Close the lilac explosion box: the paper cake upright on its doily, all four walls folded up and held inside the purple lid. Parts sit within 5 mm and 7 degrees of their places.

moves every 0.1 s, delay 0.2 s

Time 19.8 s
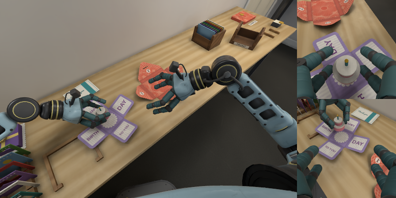C554 R506599323418557505506500600089t519447631i519552632m481552632r481447631e604598274 L458617319575558532540500408043t519530631i519471631m481470631r481530631e379580234 E489554

L506530504
L506529503
L504525501
L502518500501500500500r500494499
Lr500494498
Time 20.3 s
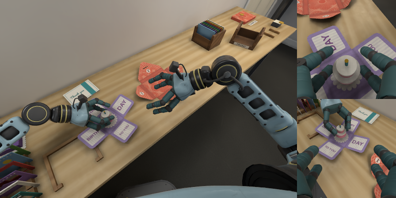C554 R506599323418557505506500600089t519447631i519552632m481552632r481447631e604598274 L460626320575558532540499408043t519530631i519471631m481470631r481530631e382585236 E489554

L500505499t500511500i500488501m500494500r500506499
Lm500492499r500509499
Lm500490499r500510499
Lr500508500
Lm500495500
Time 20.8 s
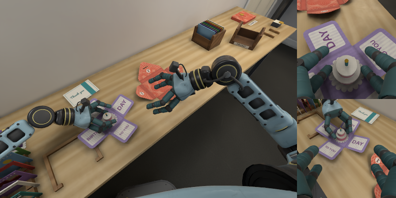C554 R506599323418557505506500600089t519447631i519552632m481552632r481447631e604598274 L460630320575557533540500408060t519539632i519462632m481465631r481535631e383587236 E489554

hold
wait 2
R498503493499499499500 L494491497t500512499i500488499m500488500r500512500
R495506485497498498500 L487481494
R491511476495498498500 L478466495501500500500
R489514470494497497500 L472456499502501501500t500504500m500495500r500505500
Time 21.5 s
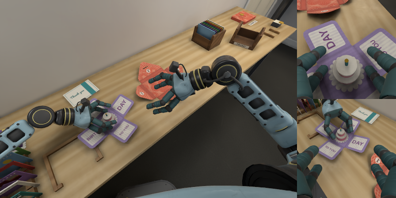C554 R506599322418557505506500600089t519447631i519552632m481552632r481447631e604598274 L460630320575557533540500408069t519543631i519458632m481458631r481543631e383587235 E489554

R487516465493497497500 L468451512504502502500i500497500
R485519462492496496500 L466452525506504503500e496486511
R483521460491496496500 L463464540508506504500e503498524
R482522459491495496500 L460477549510507504500e509506532
R482522459491495496500 L458489555512507505500e514511539
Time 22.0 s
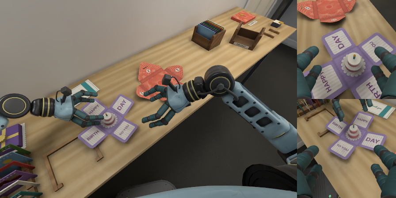C554 R501605310421561496502509600089t519447631i519552632m481552632r481447631e603600272 L448613324574558533538505407090t519553631i519447631m481447631r481553631e379579235 E489554

R483521460491495496500 L457498556512507505500
R484519462492496496500 L459508553511506505500
R486516466493497497500 L464518547510506505500
R488514472494497498500 L472523537508504504500
R491511478495498498500 L480523526506503504500
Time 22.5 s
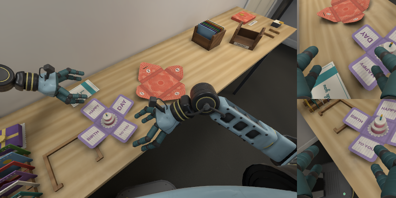C554 R494613295424564485498520598089t519447631i519552632m481552632r481447631e600603270 L433609343575557534528519406090t519553631i519447631m481447631r481553631e384582248 E489554

R494507485 L489516515504501503500
L495510507
hold
L500501500
hold
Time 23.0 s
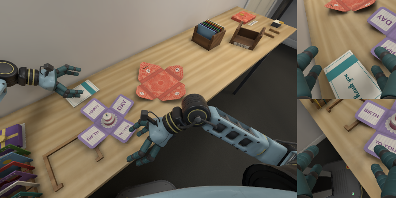C554 R490618287426565480496526596089t519447631i519552632m481552632r481447631e597606269 L424616354574557535523528407090t519553631i519447631m481447631r481553631e390584258 E489554

hold
R499510499500499500500e497504495 L503510497
R496520499 L507521494
R492527501 L511528491
R489527504 L513528490
R488521506 L513521490
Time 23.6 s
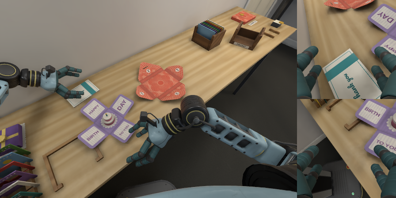C554 R490621287427565479495526596089t519447631i519552632m481552632r481447631e596607267 L425621353574557536523528407090t519553631i519447631m481447631r481553631e391586257 E489554

R489513507 L512513491
R490506506 L511506492
R492501505 L509501493
R494497504 L508497494
R496494503499500498500 L506493495501500502500
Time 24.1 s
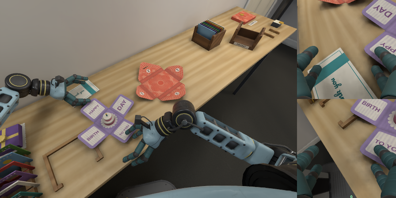C554 R485628289427565478495526596089t519447631i519552632m481552632r481447631e593610268 L430627350574557536523528407090t519553631i519447631m481447631r481553631e391589254 E489554

R495489504496500494500 L507488495504500506500
R493484505493500489500 L509483494507500510500
R489479507490501485500 L511478492510500514500
R486477508488500483500 L514476490511500516500e484483486
R484476510487500482500m500501499 L517475488512500517500
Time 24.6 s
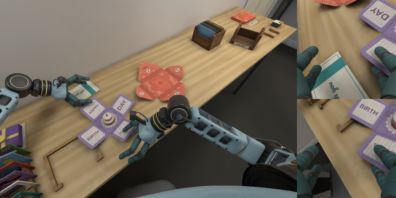C554 R483625291431568475497531595089t519447631i519552632m481552632r481447631e585611276 L432624348569561539521534408090t519553631i519447631m481447631r481553631e387587250 E489554

R482477512488500482500 L520475486512501516500
R481479512491500486500 L522478485509501512500
R480482513 L522482485r500501500
R482486512501500500500m500501500 L520487486500500500500
R484490511505500507500m500501500e488500503 L518491488496500494500
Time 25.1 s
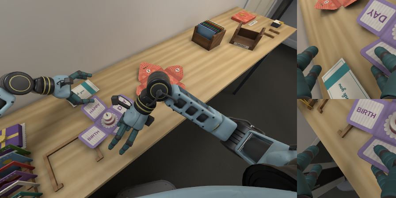C554 R477617295447577465506545589089t519447631i519552632m481553631r481447631e570608289 L438616344556567548513550414090t519553631i519447631m481447631r481553631e383582245 E489554

R487494508509500513500 L515495490492500489500
R490498506510500515500 L513498492490500486500
R494501504510500515500 L509501494490500485500
R496502503509500514500 L506502496492500487500
L503502497495500491500
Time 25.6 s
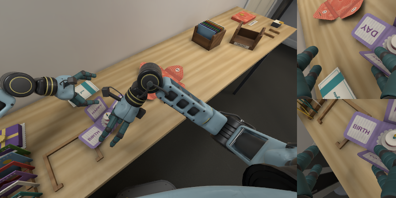C554 R470613299442575469502540592089t519447631i519552632m481553631r481447631e565607291 L445612340561566544516544412090t519553631i519447631m481447631r481553631e383581245 E489554

R500500500504500506500m500499500
hold
R501500499
hold
hold
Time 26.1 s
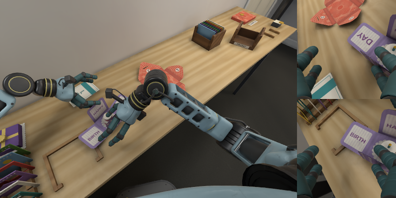C554 R469613300432569475498532595089t519447631i519552632m481553631r481447631e569609287 L446613339569561539521535409090t519553631i519447631m481447631r481553631e383583245 E489554

R501502500503499505500m500501500 L503501497497499495500
R500503501506498509500 L506503495494498491500
R499504502506498509500 L508504494
R496503503 L509504493496499495500
R495503504 L508503494
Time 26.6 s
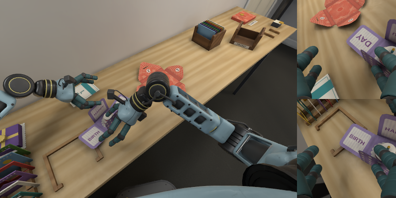C554 R469614301428566477494528596089t519447631i519552632m481553631r481447631e571610285 L447614338572558538524530408090t519553631i519447631m481447631r481553631e384584244 E489554

R494502503 L507502495
R496502502 L505501496
hold
R500500500 L502500498
Rm500500501
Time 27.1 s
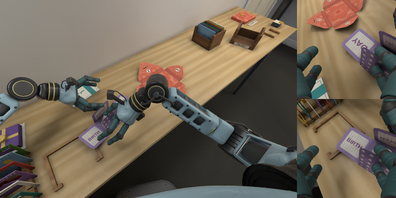C554 R466615302427564477493526596089t519447631i519552632m481553631r481447631e570611285 L450615336573558537525528407090t519553631i519447631m481447631r481553631e384585243 E489554

hold
hold
hold
R505499497 L497499502
R509498494 L492498505
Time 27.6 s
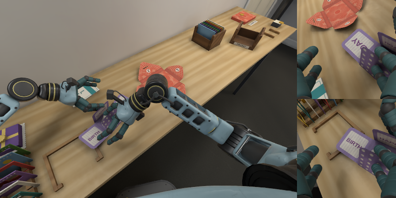C554 R466615302427564477493526596089t519447631i519552632m481553632r481447631e570611285 L450615336573558537525528407090t519553631i519447631m481447631r481553631e384585243 E489554

R515498490 L486498509
R520499487m500500499 L482499511
R524502484 L478501514
R526505482e525502482 L476504515
R526505483 L477504515
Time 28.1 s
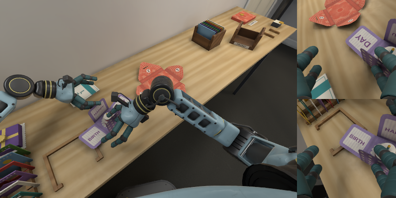C554 R472615299427564477493526596089t519447631i519552632m481553631r481447631e576611282 L444615340573557537525528407090t519553631i519447631m481447631r481553631e384585245 E489554

R524502484500500500500t500506500i500496499m500494500r500506500 L477502515
R523490488t500512500i500490499m500488500r500512500 L476490514500499500500
R522478494501500500500i500489500m500488500r500512500 L474479511500497500500
R519473514503501500500t500503500i500494500m500494500r500506500 L474479500499490501500
R515474534505501499500t500514499i500477498m500477498r500522498 L474485486499483501500
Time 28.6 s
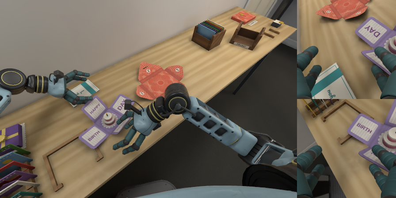C554 R480615294427564478494526596076t519455631i519547631m481546631r481454631e584611277 L435615345573557537525528407090t519553631i519447631m481447631r481553631e386585248 E489554

R510482552506502499500t500505500i500493500m500493500r500507500e493489524 L477495474499478502500e476475453
R507490562507502499500t500516498i500478497m500477497r500523497 L478499469499475502500
R505498566508502499500t500495500i500508500m500508500r500492500 L479501467498475502500
R504502568508503499500 L480501466498475501500
R504504568508503499500m500514501 L480501466498475501500
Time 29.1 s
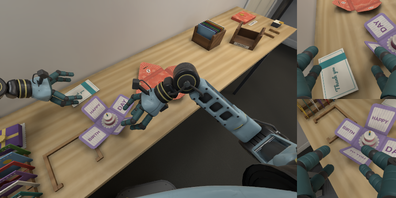C554 R486607312427567484496519598042t519469630i519527630m481526630r481474630e584606285 L424611338558560555550527418090t519553631i519447631m481447631r481553631e377575233 E489554

R504505568509503499500 L480502466498475501500
R504507568509503499500e483489521 L480502467498475501500
R504510567509503498500e481489520 L480502467498475501500
R504514563508503498500e480490519 L481501468498476501500
R504518557507503498500 L483501470498478501500
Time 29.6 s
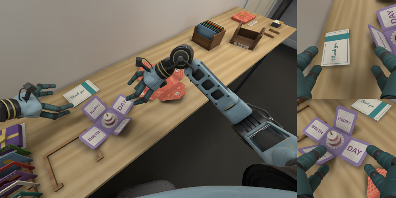C554 R487609337428569493499509600063t519460631i519540631m481540631r481461631e580601293 L416612327537562569573526437090t519553631i519447631m481447631r481553631e374558220 E489554

R503518546506503498500 L487500475498481501500
R503515535505502498500 L490499481499485500500
R502510521
L497499494500495500500
hold
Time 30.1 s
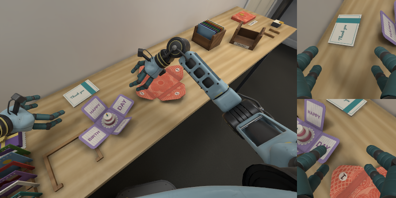C554 R488615357429571500501502600064t519460631i519540631m481540631r481460631e573598299 L409612317517564575587526458090t519553631i519447631m481447631r481553631e376544211 E489554

R500500501501501500500
hold
hold
R501500499 B500497503
B501489514
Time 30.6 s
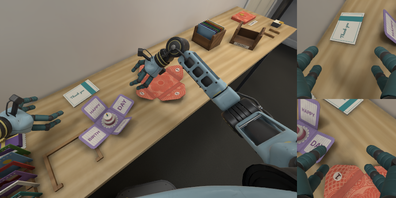C554 R488616359429571501502500600064t519460631i519540631m481540631r481460631e572597300 L408612316515564575588526460090t519553631i519447631m481447631r481553631e376543210 E489554

B501477529
B503464545
B504453557
B505445567
B505441574
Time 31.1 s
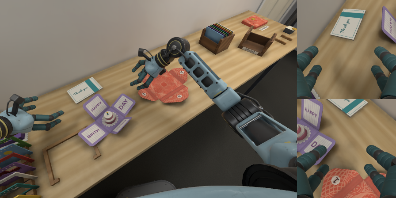C554 R489616359430571502502500600064t519460631i519540631m481540631r481460631e573597298 L409612316515564575588526460090t519553631i519447631m481447631r481553631e375543213 E489554

B506439577
B507440575
B506443570
B505450562
B503459551
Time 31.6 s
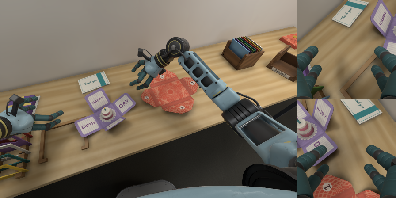C554 R487616359429571501502500600064t519460631i519540631m481540631r481460631e571597298 L408612316515564575588526460090t519553631i519447631m481447631r481553631e373543213 E489554

B502471537
B501483521
hold
hold
hold
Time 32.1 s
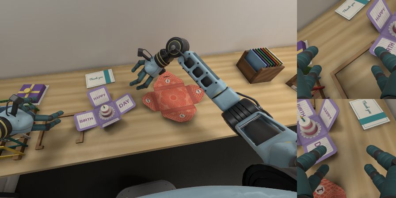C554 R487616359429571501502500600064t519460631i519540631m481540631r481460631e571597300 L408612316515564575588526460090t519553631i519447631m481447631r481553631e375543210 E488554

hold
hold
hold
hold
hold
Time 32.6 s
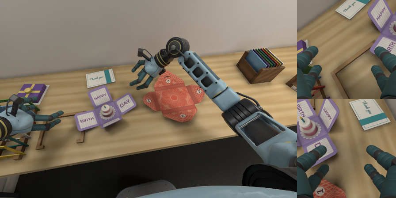C554 R488616359430571501502500600064t519460631i519540631m481540631r481460631e572597300 L408612316515564575588526460090t519553631i519447631m481447631r481553631e376543210 E489554

R500508501500500498500t500495500i500504500m500504500r500495500 L504508500
R499517502500500496500t500487500i500513500m500513500r500486500 L508518500
R498527504500500494500r500487500 L512528501
R497532505500500493500 L513533502
R494531501500500494500 L514533504
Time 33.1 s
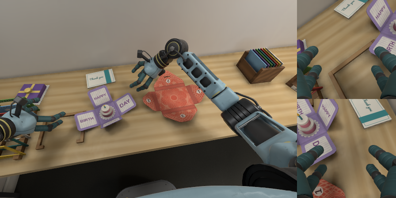C554 R487619359431573501502500600078t519453631i519546631m481546631r481453631e572597300 L409615317515564575588526460090t519553631i519447631m481447631r481553631e375545211 E489554

R491528497i500502500 L516529505
R489521493t500499500 L515521506
R488514492 L515513505
R490506493 L512506505
R492501494 L510501504
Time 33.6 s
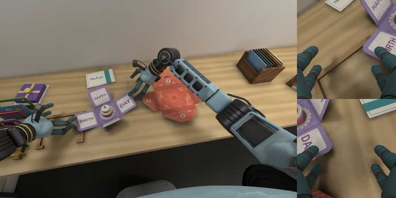C554 R484630359436577501502500600090t519447631i519553631m481552631r481447631e568598300 L415627319515564575588526460090t519553631i519447631m481447631r481553631e374556217 E489554

R494497495501500500500 L508497503500500501500
R496494496502500498500 L507493502499500502500
R496488496504500494500 L508488503497499507500
R494483496506500489500 L509483504494499512500
R491479494508499485500 L513479506491500516500
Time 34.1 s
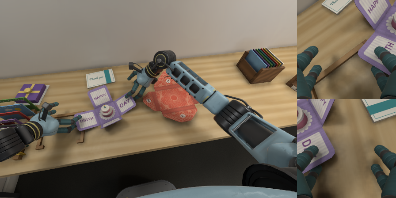C554 R481631357437577502502499600090t519447631i519553631m481552631r481447631e567599300 L418627320514565575588527460090t519553631i519447631m481447631r481553631e374560219 E489554

R488478493509500483500e483486513 L515477507490500518500
R486477491510500482500 L519476508489501519500
R484477490510500482500 L521476509489500519500
R482478489508500487500 L523478510492500515500
R481481488 L523482511
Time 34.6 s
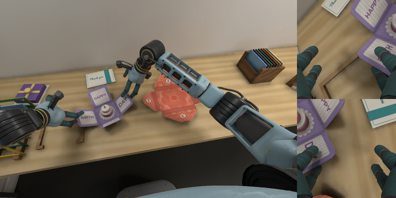C554 R476622355456589512500486599090t519447631i519553631m481553631r481447631e561593305 L424618323497576565579542455090t519553631i519447631m481447631r481553631e376569230 E489554

R481486488500500500500 L522487510500500500500
R482491488496500506500 L520491509504500493500
R485495490493500512500 L516495507507500488500
R487498492492500515500 L512498505509500485500
R491500494492500515500 L509500504509500484500
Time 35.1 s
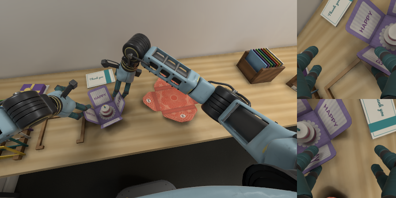C554 R470617351459590514500485599090t519447631i519553631m481553631r481447631e556590306 L431613327494577564578543455090t519553631i519447631m481447631r481553631e379575239 E489554

R494501496493500514500 L506501502508500486500
R497501497 L504501501505500490500
hold
R500500499499500502500 L501500499
R501500499
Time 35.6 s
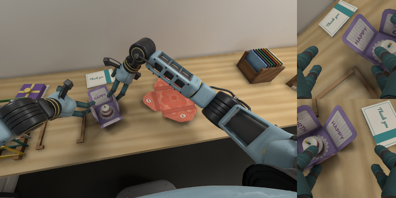C554 R466617349444583506501494600090t519447631i519553631m481553631r481447631e557594304 L434614329508570571585533459090t519553631i519447631m481447631r481553631e377574234 E489554

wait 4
R502499499
hold
hold
hold
R499501498498500505500e498506495 L503501500503500496500
R497503497495500508500 L505503501505499492500
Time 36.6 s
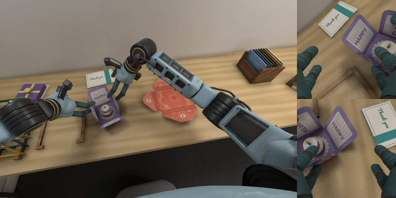C554 R466617349443582505501495600090t519447631i519553631m481553631r481447631e557594304 L434614329509570571585532459090t519553631i519447631m481447631r481553631e377573234 E489554

R495503496495499509500 L507503502506499491500
R495503496 L508503502
R494502496 L507502503502500496500
R495502496499500502500 L507502503
hold
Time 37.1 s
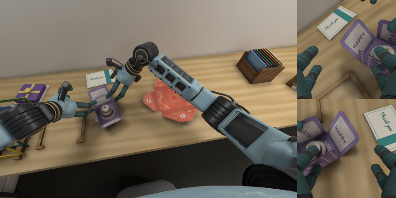C554 R464618348437578501501499600090t519447631i519553631m481553631r481447631e557597302 L435615330513565575588527461090t519553631i519447631m481447631r481553631e377574232 E489554

hold
hold
hold
R505499501 L497499497
R509499504 L493498494
R515499507 L487498491
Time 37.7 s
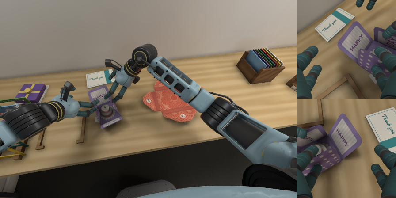C554 R463619347436577500501500600090t519447631i519553631m481553631r481447631e556597301 L437615330515564575588526461090t519553631i519447631m481447631r481553631e378575233 E489554

R519499509 L483499489
R523502512 L479502487
R526504513 L476504485
R527505514 L476505485
R526502513 L476502486
